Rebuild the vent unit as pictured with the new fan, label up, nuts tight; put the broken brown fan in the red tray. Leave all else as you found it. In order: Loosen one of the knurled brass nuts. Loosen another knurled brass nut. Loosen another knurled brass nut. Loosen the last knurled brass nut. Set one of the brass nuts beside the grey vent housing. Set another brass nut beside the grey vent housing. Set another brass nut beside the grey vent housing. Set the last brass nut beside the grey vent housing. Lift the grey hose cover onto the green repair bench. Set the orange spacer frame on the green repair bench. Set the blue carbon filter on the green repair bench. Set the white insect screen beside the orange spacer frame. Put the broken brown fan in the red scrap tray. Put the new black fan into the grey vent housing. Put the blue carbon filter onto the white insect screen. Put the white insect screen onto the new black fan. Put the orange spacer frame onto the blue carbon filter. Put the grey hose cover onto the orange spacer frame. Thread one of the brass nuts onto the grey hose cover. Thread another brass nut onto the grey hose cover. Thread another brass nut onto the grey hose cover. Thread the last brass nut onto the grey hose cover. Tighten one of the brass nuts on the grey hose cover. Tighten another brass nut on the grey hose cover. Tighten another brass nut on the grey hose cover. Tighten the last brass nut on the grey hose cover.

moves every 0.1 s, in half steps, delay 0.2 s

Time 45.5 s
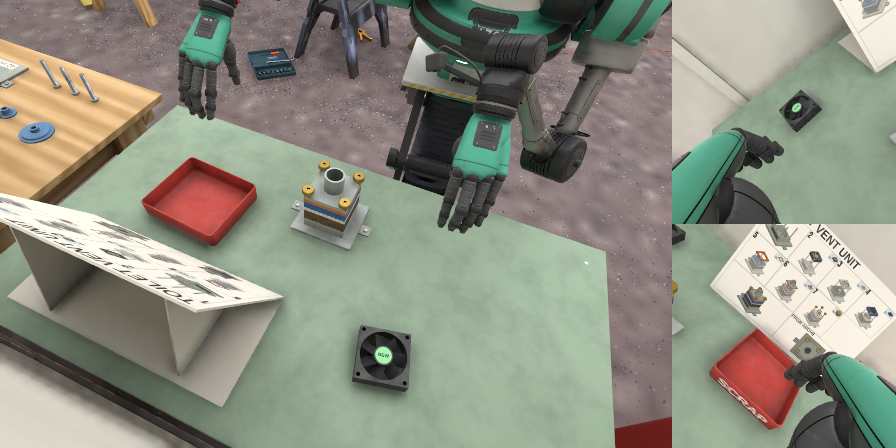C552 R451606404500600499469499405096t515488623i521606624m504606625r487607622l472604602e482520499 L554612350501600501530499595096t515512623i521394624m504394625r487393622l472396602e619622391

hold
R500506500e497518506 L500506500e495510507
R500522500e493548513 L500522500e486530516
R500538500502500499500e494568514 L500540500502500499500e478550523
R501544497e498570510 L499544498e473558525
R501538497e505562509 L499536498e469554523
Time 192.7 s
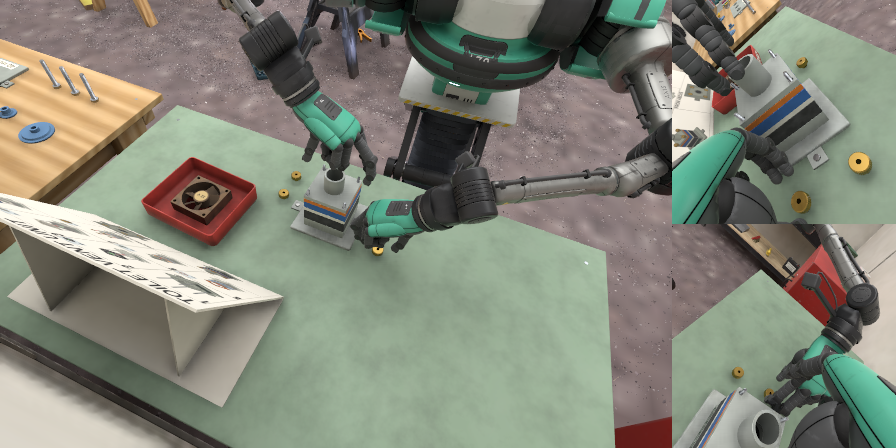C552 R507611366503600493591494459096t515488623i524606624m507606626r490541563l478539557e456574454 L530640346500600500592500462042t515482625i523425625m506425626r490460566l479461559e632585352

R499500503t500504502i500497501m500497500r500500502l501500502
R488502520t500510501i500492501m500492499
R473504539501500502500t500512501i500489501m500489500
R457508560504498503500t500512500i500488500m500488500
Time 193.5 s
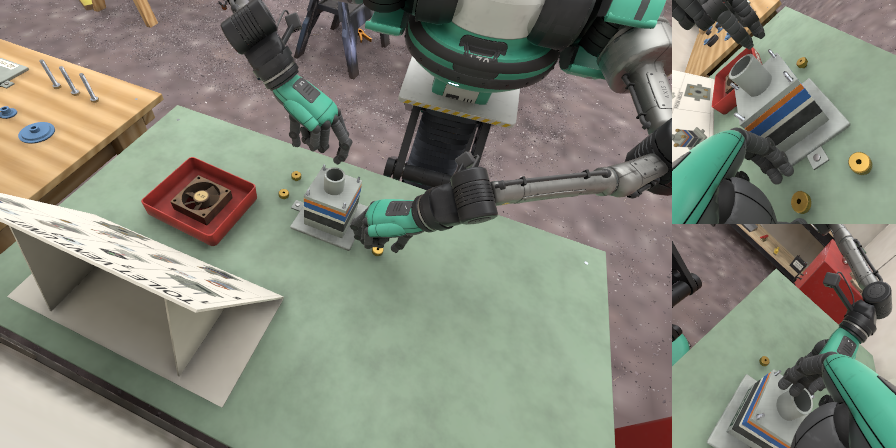C552 R496613380501600496591497459067t515507624i524588626m507589625r490541566l479539560e456571468 L530640346500600500592500462042t515482625i523425625m506425626r490460566l479461559e632585352

R469568541t500503500i500495500m500495500
R484584522t500502500i500496500m500496500
R493586508t500503500
R497574504t500501500r500500499
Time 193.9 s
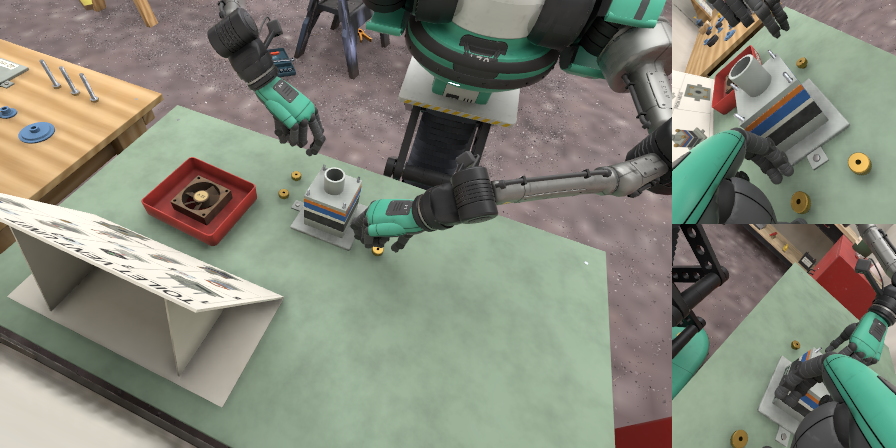C552 R487625392500600498592499460047t515515624i524577626m507577625r490541566l479539560e460567482 L530640346500600500592500462042t515482625i523425625m506425626r490460566l479461559e632585352

R499556503t501508499i500495499m500495499r500500498l500500499
R501530502t500501500i500500499m499500500r500499500l500499500
Ri500501500m500501500
Rr500500501l500500501
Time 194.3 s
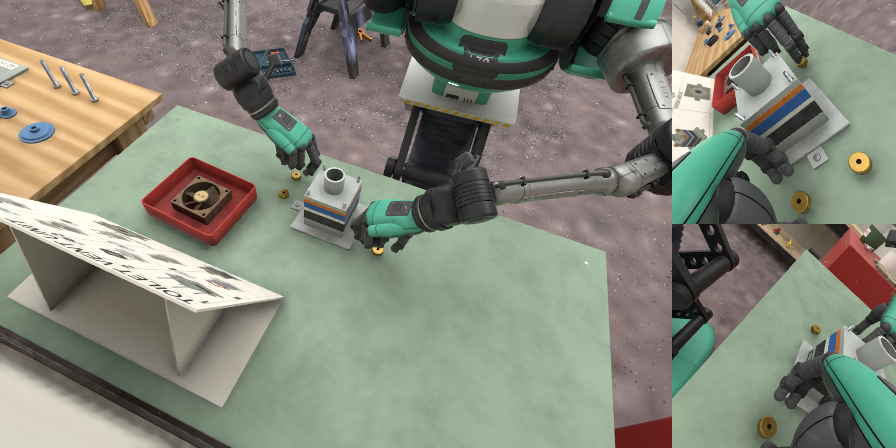C552 R487639393500600499592499460037t516521624i524573625m506573625r490541565l479539559e459568480 L530640346500600500592500462042t515482625i523425625m506425626r490460566l479461559e632585352

hold
hold
hold
R500498500
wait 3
R499512498t500506500i500495500m500495500 L503514501t500493500i500505500m500506500
R498526496 L503528501
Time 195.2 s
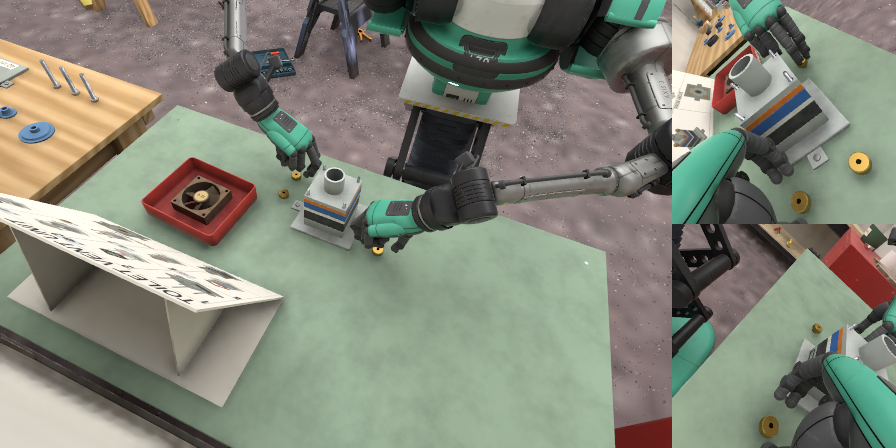C552 R487640393500600498592500460042t515518624i524575625m506575625r490540566l478539560e459568480 L530640346500600500592500462042t515482625i523425625m506425626r490460566l479461559e632585352

R498528496t500505500i500495500m500495500 L502528499i500505500m500506500
R499520498t500505500i500495500m500495500 L500520500t500494500i500505500m500506500
R501510502i500495500m500495500 L500510500i500505500m500506500
R501502502t500504500i500495500m500495500 L500502500t500494500i500505500m500506500
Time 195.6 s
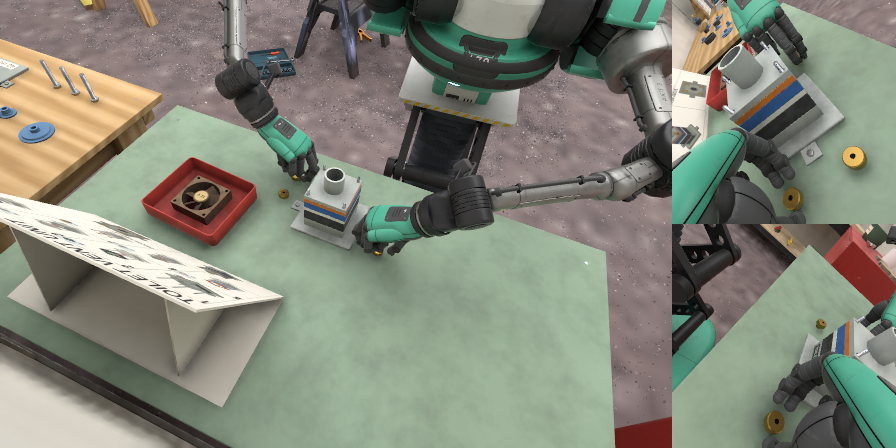C552 R486644392500600499592500460030t515524624i524569625m506569625r490540566l478539560e459570478 L530645346500600500592500462029t515475625i523431625m506431626r490460566l479461559e632587352

Rt500505500i500495500m500495500 Lt500495500i500505500m500506500
Rt500505500i500495500m500495500 Lt500494500i500505500m500506500
Rt500505500i500495500m500495500 Lt500499499i500505500m500501499
Rt499500500i500494500m500499500 L500500500500502500500i500505500
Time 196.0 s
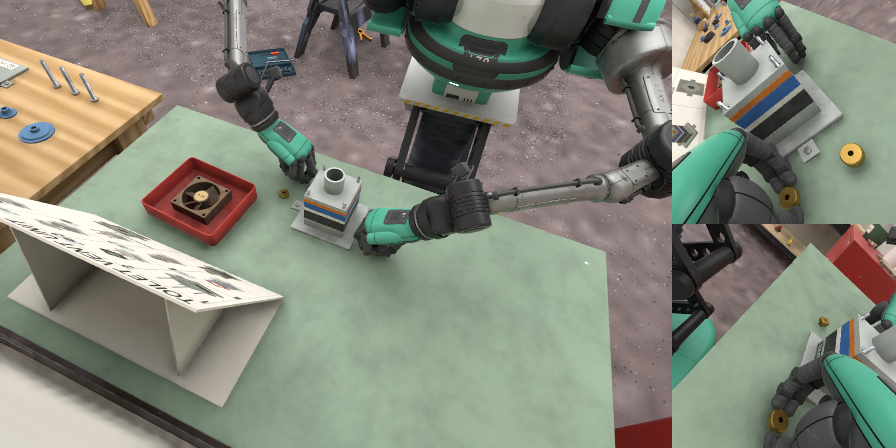C552 R486645393500600498592500460018t515530625i524563625m506563625r490540566l478539560e459570478 L530646346500600500592500462017t515470625i523437625m506438626r490460566l479461559e632588352

Rt500506498i499497499m500497499r500500499l501500499 Lt500493498i500501499m500505498
Rt501514496i499495498m499495497r500500497l501500497 L500500500500500500500t501486497i499503499m500508498r500500498l500499499
Rt502520493i499494497m499492496 Lt501483495i499504498m500509497r500500497l501500497
Rt502518494i499493497r500500497l501500497 Lt501484496i499506498r500500497l501499497
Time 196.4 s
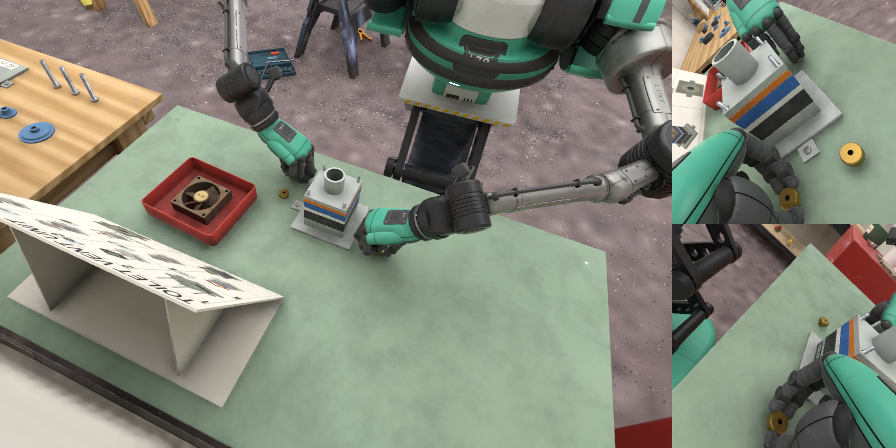C552 R486645393500600498592500460016t515530625i524560626m506561626r490540566l479539559e459570478 L530646346500600500592500461015t515469625i524440625m506438626r490460566l479461559e632588353

Ri498491497m500491497r500500497l501500497 Lr500500497
R500496500r500500497 L500496500r500500497l501500498
R500484500r500500497l500500498 L500484500r500500497l500500498
R500468500500498500500m500491496r500500497l500500498 L501468502500498500500
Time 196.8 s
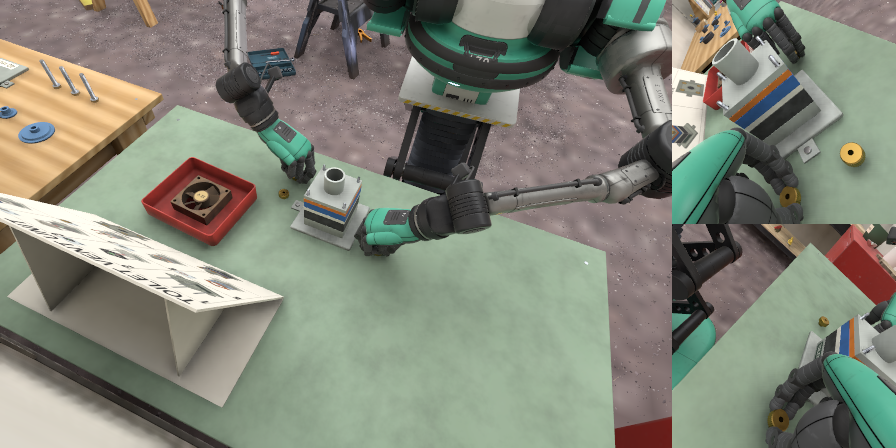C552 R486645393500600499592500460013t515533624i524561625m506561625r490540562l479539555e459570478 L530646346500600500592500461014t516468625i524440625m507438626r490460562l479460556e632588352

R503456501500492500500 L501456502500492500500r500500497l500500498
R502448499500484500500r500501498l500501498 L501448502500484500500
R503436496501474502500 L499434503500474500500r500499497l500499498e519456493
R504422495501464502500 L496422505500466500500e519446493
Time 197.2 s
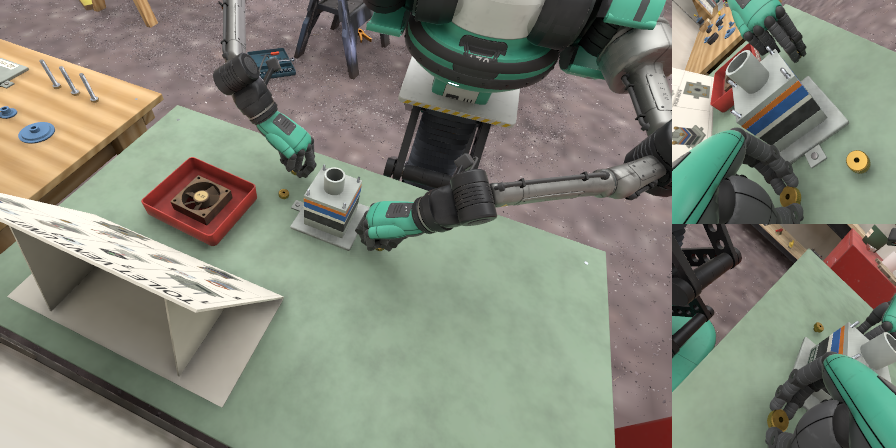C552 R486638393500600498593500464014t515532624i524561625m506561625r491540559l479539553e459569479 L530639346500600500594500465014t516468625i524440625m507438626r490460559l479460553e634584352

R509416491500458500500r499501499l500501499 L490416507501460502500m499509496l500499499e511444494
R514420484502454499500 L483422511501456502500t501483495i499507498m499510496r500499499l500499499e501444497
R528442472503452501500 L466442517502452499500t501481494i499508498m499511496
R540466459501452502500r500501499l500501499e490518406 L451464523502452499500t501480493i498508497r499498499
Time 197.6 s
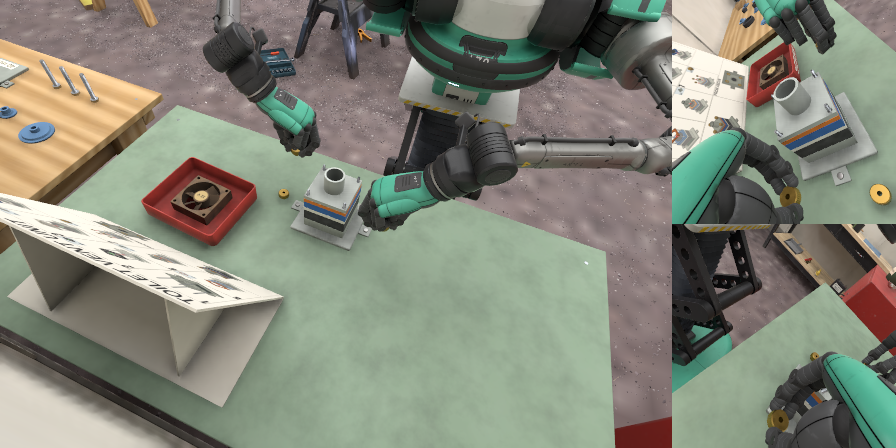C552 R487623391499600498599500486014t515532624i524561625m506561625r490541557l479540552e458570475 L529624347499600500599501487014t516468625i524440625m507438626r490459557l478459552e636575350

R545486452500456500500e497514403 L444484527500454500500m499511495
R544496455500460500500 L443496525500458500500
R538502465501468502500 L453498522500468500500
R527502475501478502500 L468502517500478500500
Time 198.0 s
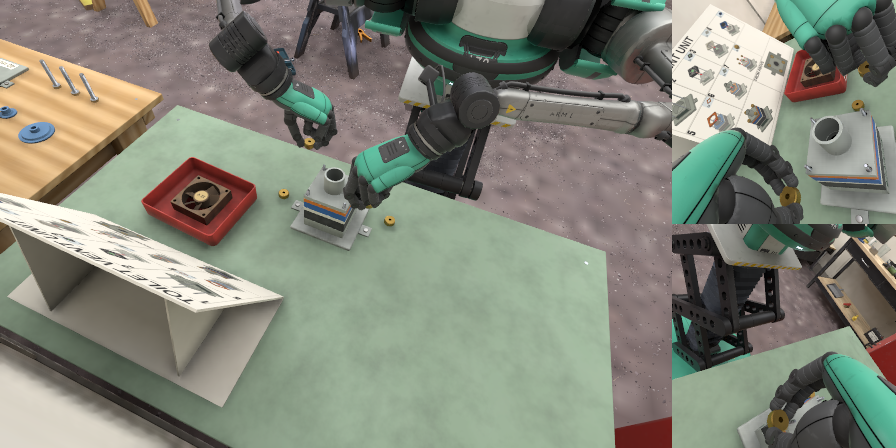C552 R495615384500600498598501521014t515532624i524561625m506561625r490542556l478542551e456574456 L520616351500600500598500522013t516467625i523439625m506438626r490458556l478458551e628565351

R515498485500490500500 L482500509499488503500t500484495i499508498m500510496
Lt500486496i500507498m500508497
L501498502
hold
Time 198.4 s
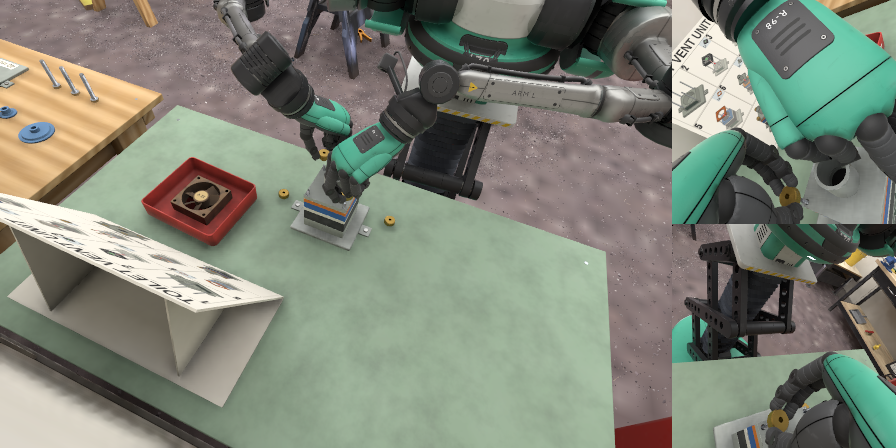C552 R501615378499600499592501538014t515532624i524561625m506561625r490542556l478542551e457576444 L512616354499600500592500539013t516467625i523439625m505439626r490457556l478458551e619563352

Li498506498
hold
R500506500501498497500 L500506500497500499500
R502516499500498491500 L500516500494498501500
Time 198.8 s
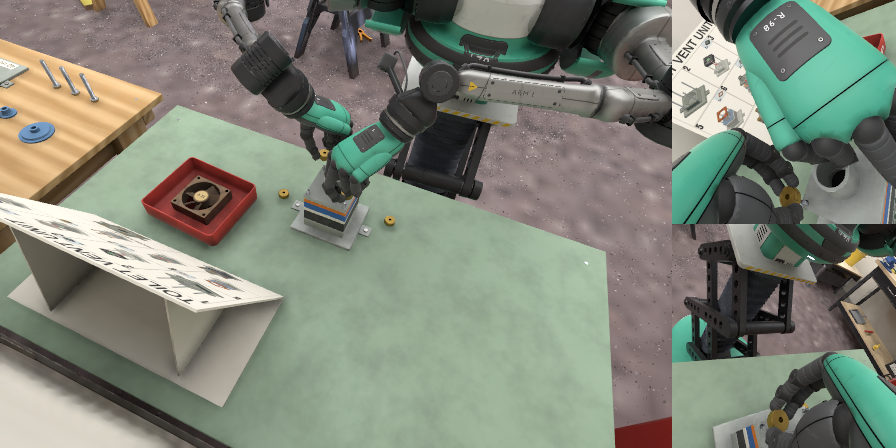C552 R501615378499600499593501538014t515532624i524561625m506561625r490542556l478542551e457576444 L512616355499600500592501539014t516468625i524440625m506439626r490457556l478458551e619564352

R502520499500498491500 L500522500492498502500
R500518500 L502518499
R500514500499504498500 L500514500498504501500
R500514500500510500500 L501514502500510500500
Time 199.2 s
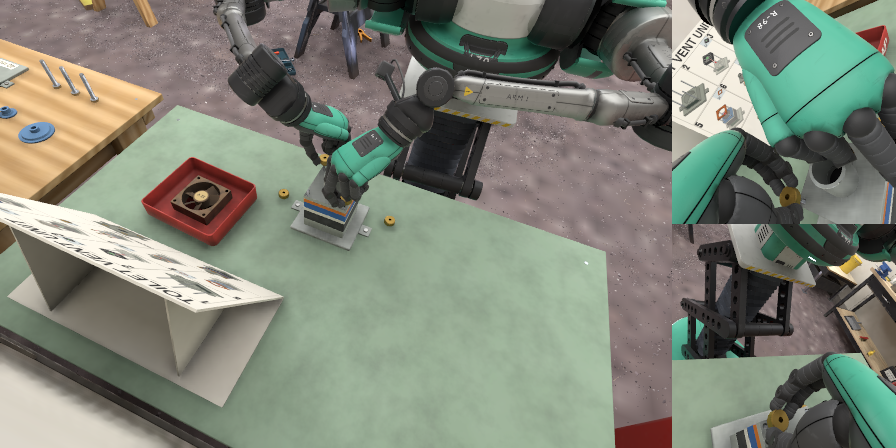C552 R501619377504600499592497539014t515532624i524561625m506561625r490542556l478542551e457577444 L512620354498600496592503540014t516468625i523440625m506439626r490457556l478458551e619565352

R500510500500520500500 L502512499500520500500
R500506500500534500500 L502506499500534500500
R503502501499542498500 L502502499500542500500t499485495i499507497
R503502501499546498500 L502502499500546500500t499484495i499509497m500510496
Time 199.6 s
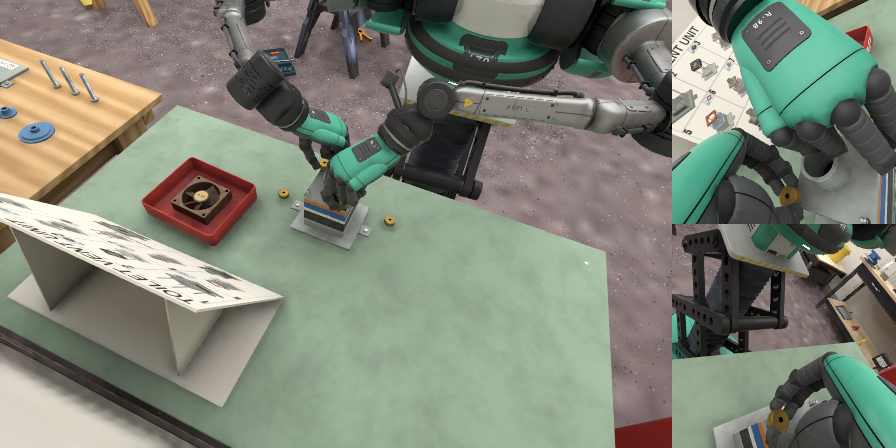C552 R501621377504600498597496524014t515532624i524561625m506561625r490542556l478542551e457577448 L512622354498600496597503525014t516467625i523439625m506439626r490457556l478458551e621567352

R500502500500546500500 L502502499500546500500t499482494e502514499
R500502500500544500500 L500502500500544500500m500511495
R502502499500532500500 L500502500500534500500i498509497
hold
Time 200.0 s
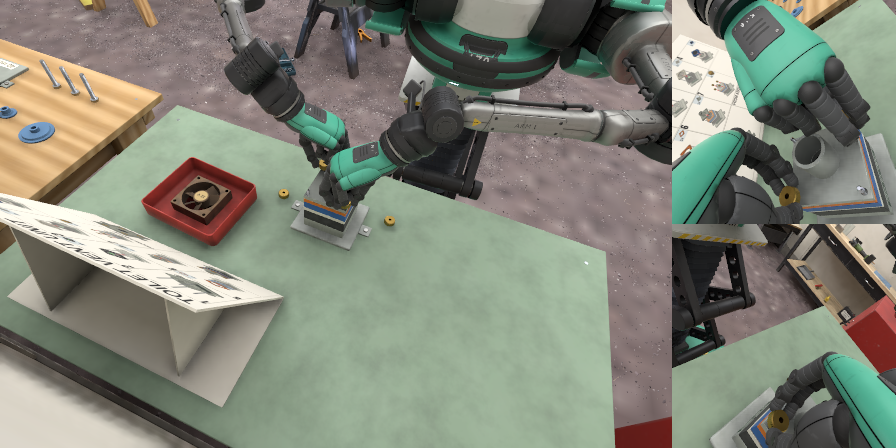C552 R501621377504600497600496491014t515532624i523560625m506561625r490542556l478542551e456575458 L512622354496600497600503492013t516467625i524440625m506439626r490457556l478458551e621570352

R500502500499504498500
hold
hold
Rt501509498i499496499m500496499 L500502500500502500500t499490497i499505499m500505498
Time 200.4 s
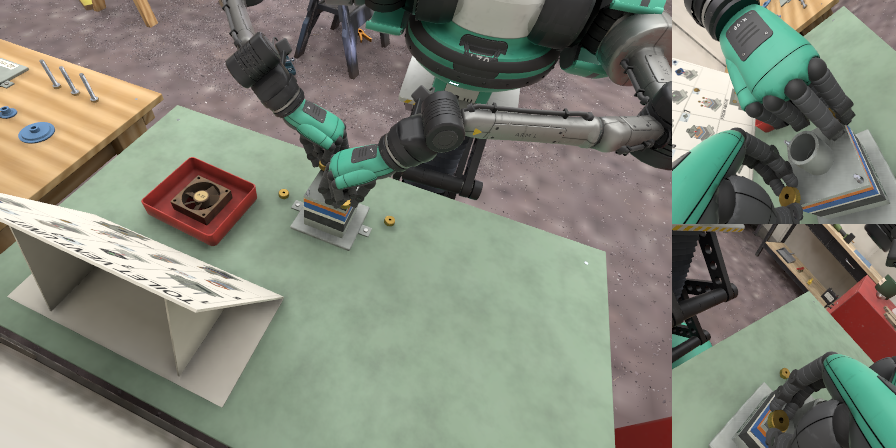C552 R501621377504600496599495484014t515532624i523560625m506561625r490542556l478542551e456575460 L512622354496600497599503485013t516467625i523440625m506439626r490457556l478458551e621572352

Rt501500500i500500501m500499500 Lt501500500i500501500m500501500
Rt500499500i500501500m500501500 Lt500501500i500499500m500499500
Rt500499500i500502500m500502500 Lt500501500i500498500m500499500
R500494500t500498499i500502499m500502499 L500494500t500502500i500498500m500498500
